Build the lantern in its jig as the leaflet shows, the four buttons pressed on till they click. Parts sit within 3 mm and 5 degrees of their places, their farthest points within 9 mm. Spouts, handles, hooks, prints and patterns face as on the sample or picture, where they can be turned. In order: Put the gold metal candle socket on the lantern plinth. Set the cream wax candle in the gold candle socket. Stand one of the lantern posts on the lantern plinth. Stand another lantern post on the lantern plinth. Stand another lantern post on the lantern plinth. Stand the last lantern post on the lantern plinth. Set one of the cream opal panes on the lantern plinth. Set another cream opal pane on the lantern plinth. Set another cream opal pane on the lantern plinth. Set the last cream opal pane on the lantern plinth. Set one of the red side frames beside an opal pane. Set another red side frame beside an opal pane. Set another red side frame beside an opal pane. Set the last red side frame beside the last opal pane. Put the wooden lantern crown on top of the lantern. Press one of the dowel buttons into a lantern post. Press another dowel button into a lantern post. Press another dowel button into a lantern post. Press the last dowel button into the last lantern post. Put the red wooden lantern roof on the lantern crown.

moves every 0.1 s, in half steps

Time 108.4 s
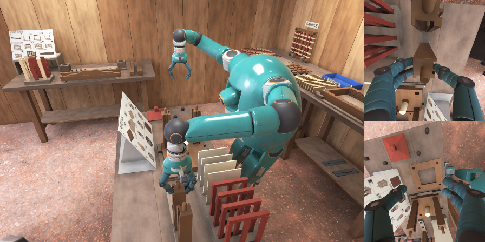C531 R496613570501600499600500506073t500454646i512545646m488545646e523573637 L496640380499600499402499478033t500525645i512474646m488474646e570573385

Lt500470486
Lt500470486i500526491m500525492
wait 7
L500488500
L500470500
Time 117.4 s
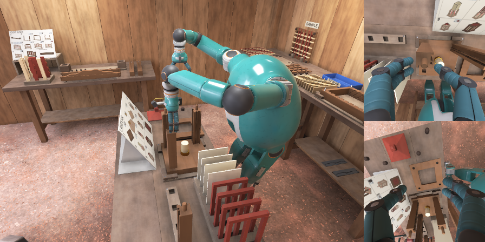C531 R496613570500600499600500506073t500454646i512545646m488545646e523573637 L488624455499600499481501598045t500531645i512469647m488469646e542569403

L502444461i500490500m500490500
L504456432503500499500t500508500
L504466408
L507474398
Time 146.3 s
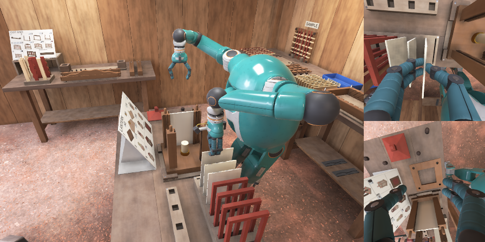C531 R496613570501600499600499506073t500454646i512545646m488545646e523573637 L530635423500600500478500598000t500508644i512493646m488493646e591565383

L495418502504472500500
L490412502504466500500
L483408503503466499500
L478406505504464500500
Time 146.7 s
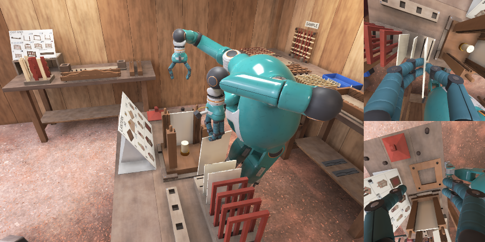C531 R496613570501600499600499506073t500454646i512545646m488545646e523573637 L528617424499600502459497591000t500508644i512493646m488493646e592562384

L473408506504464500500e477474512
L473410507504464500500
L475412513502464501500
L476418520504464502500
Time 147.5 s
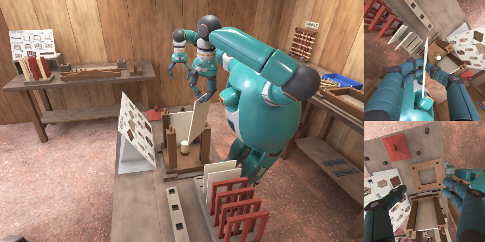C531 R496613570501600499600499506073t500454646i512545646m488545646e523573637 L516578433494600507416491554000t500508644i512493646m488493646e577549392

L473438565503464503500
L471446568503464503500
L469458569503464503500
L462466575503464503500
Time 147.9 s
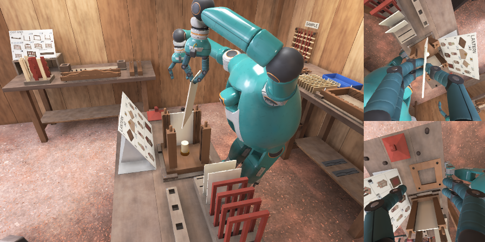C531 R496613570501600499600499506073t500454646i512545646m488545646e523573637 L511568446491599507406489532000t500508644i512493646m488493646e568540401

L457472581503464503500
L455486581503464503500
L458502573502464505500e465474554
L465522559502462505500e475482541
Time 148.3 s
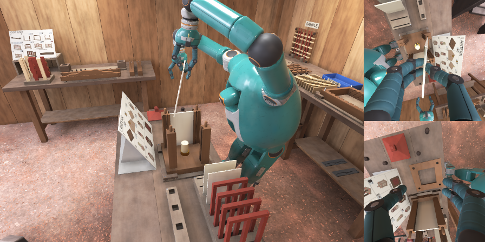C531 R496613570501600499600499506073t500454646i512545646m488545646e523573637 L500564465486599505401486503000t500508644i512493646m488493646e558534413

L474538543502464505500e482492525
L486554527501470503500
L494562513501476503500i500523487m500525486
L497552503501486503500
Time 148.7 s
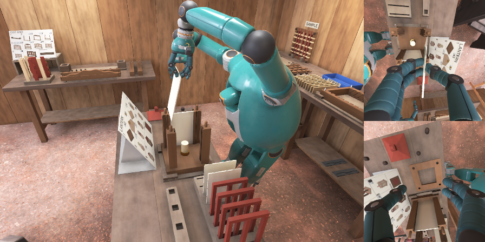C531 R496613570501600499600499506073t500454646i512545646m488545646e523573637 L496575471483599502403484480000t500508644i512493646m488493646e555534416

L500534500
L500518500
hold
hold
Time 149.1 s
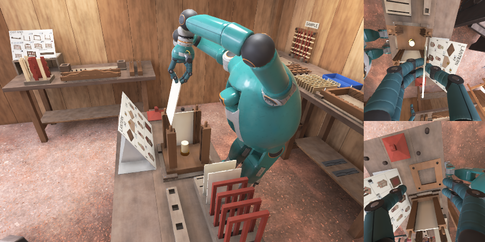C531 R496613570501600499600499506073t500454646i512545646m488545646e523573637 L496580471482598502404483478000t500508644i512493646m488494646e554535415

hold
hold
hold
hold
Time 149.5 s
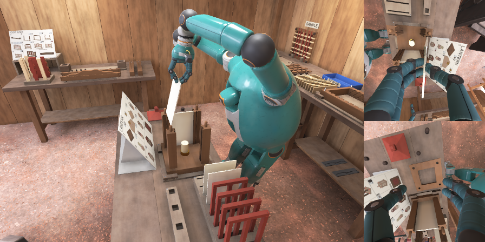C531 R496613570501600499600499506073t500454646i512545646m488545646e523573637 L496579471482598502404483478000t500508644i512493646m488494646e554535415

L503502497
L505506494501502503500
L504510495
L501508498
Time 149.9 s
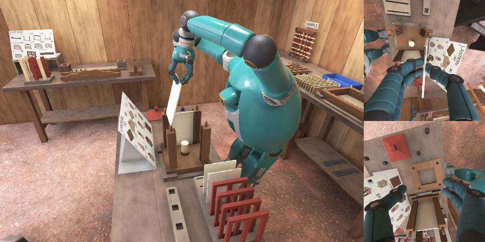C531 R496613570501600499600499506073t500454646i512545646m488545646e523573637 L497581471481598502404482479000t500508644i512493646m488494646e555536413

L500508500
L500506500
L503504499
L505500498
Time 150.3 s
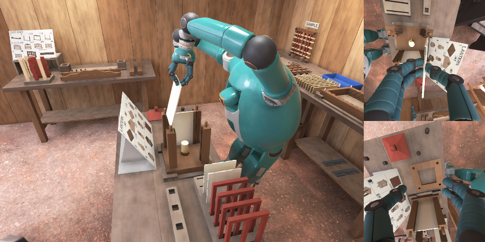C531 R496613570501600499600499506073t500454646i512545646m488545646e523573637 L497582471481598502404482479000t500508644i512493646m488494646e555536413

L506500496
hold
L494500499500500496500
L482502501500500489500
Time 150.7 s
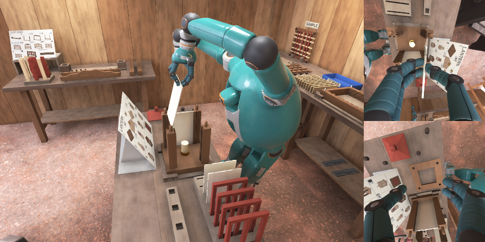C531 R496613570501600499600500506073t500454646i512545646m488545646e523573637 L497582470482598502404483479000t500508644i512493646m488494646e555537413

L472502503500498485500
L472502503499498487500
L482500501499500493500
hold
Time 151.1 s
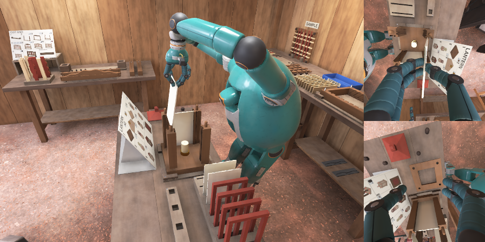C531 R496613570501600499600499506073t500454646i512545646m488545646e523573637 L492583470492600502403492478000t500508644i512493646m488493646e549538417

L500498500500500500500
hold
L497500501501500498500t500473483m500525485
L485504500501500492500
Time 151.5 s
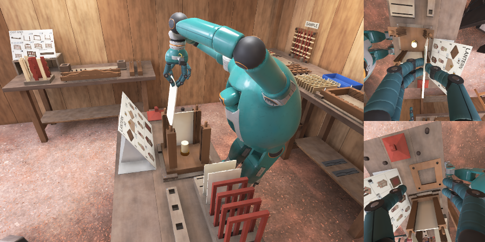C531 R496613570501600499600500506073t500454646i512545646m488545646e523573637 L492583470492600502403492478000t500508644i512493646m488494646e549538418

L470510498502500486500
L467518496503500484500
L471526496502502486500
L483538499
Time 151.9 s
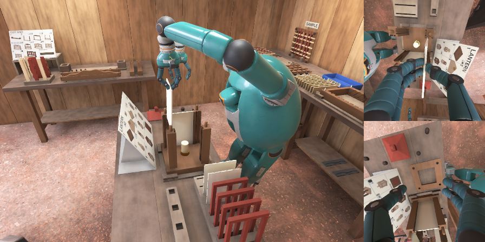C531 R496613570501600499600499506073t500454646i512545646m488545646e523573637 L486586470503600504402504479000t500508644i512494646m488494646e542541422

L496550500e494512495
L501570498e497518483
L502590501e493526481
L500602500
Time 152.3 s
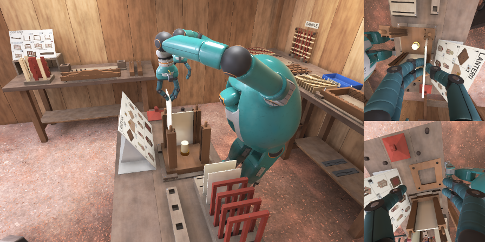C531 R496613570500600499600500506073t500454646i512545646m488545646e523573637 L485601470504600504402505479000t500508644i512494646m488494646e540546420

L500600500
L502598501
L502596501
L502578501
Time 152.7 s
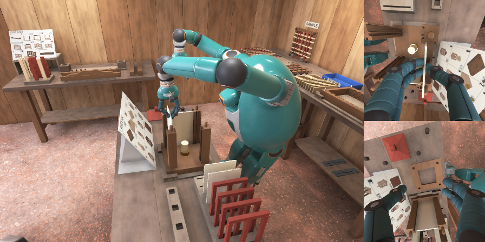C531 R496613570501600499600500506073t500454646i512545646m488545646e523573637 L486623470504600504402505479000t500508644i512494646m488494646e537554417

L502556501
L500538500
L500528500
L500514500
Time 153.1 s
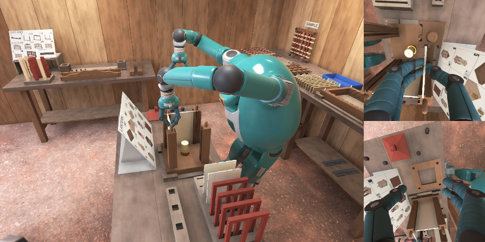C531 R496613570501600499600500506073t500454646i512545646m488545646e523573637 L486632470504600504402505479000t500508644i512494646m488494646e535558416

hold
L500498500
hold
Lt500479488i500518491m500519490
Lt500493496i500506497m500507497
L500494500t500501500i500499500m500499500
L500482500t500502500i500498500m500498500
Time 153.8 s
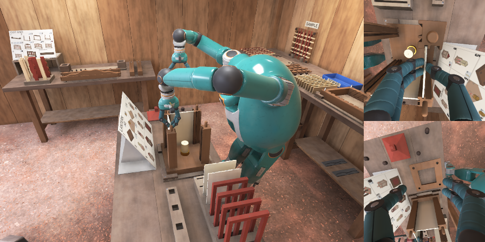C531 R496613570501600499600499506073t500454646i512545646m488545646e523573637 L486633470504600504402505479000t500509645i512493646m488493646e535559416

L500466500t500502500i500497500m500497500
L500450500500504500500t500503500i500496500m500496500e512474503
L503442499500512500500t500509500i500490500m500490500
L509440491500522500500t500508500
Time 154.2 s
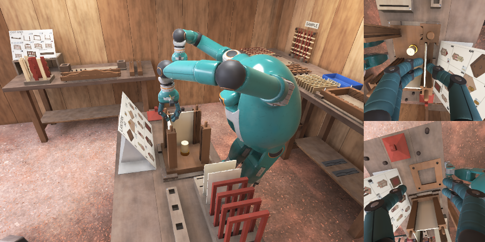C531 R496613570501600499600500506073t500454646i512545646m488545646e523573637 L486623470504600504402504483009t500514645i512488646m488488646e537554417

L515444481500532500500
L526452466500536500500
L536464455497536501500
L543474445497538501500m500499500
